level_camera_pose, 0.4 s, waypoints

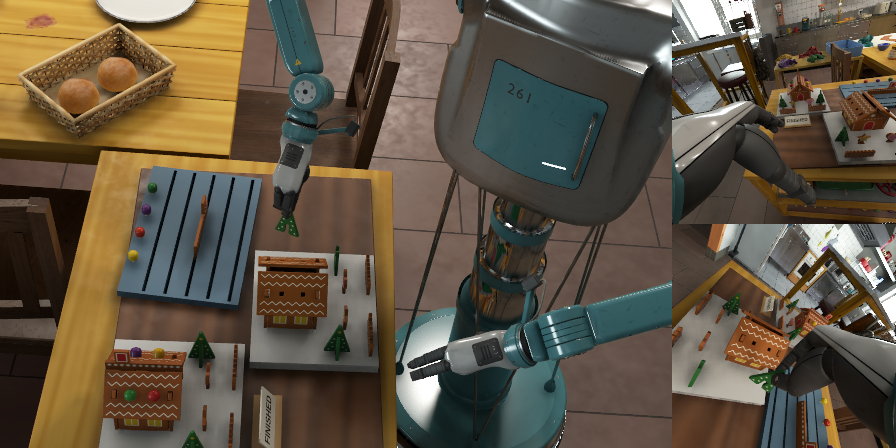R 28 1454 1351, -2 100 -2, -37 -2 -93, 0, tips 15 39 123, 16 55 125, 7 45 63. L 286 1382 985, -20 87 46, 92 1 39, 96, tips 15 12 123, 21 -106 124, 4 -106 125. Base. Camera 1624, 6 74 67, 100 -8 0
R507864588498600498463498407000t500500500i500500500m500500500 L571846496480587546592501539096t500500500i500500500m500500500 B500500500

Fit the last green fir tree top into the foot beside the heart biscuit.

R531866584499600497501497400001t501508497i501492497
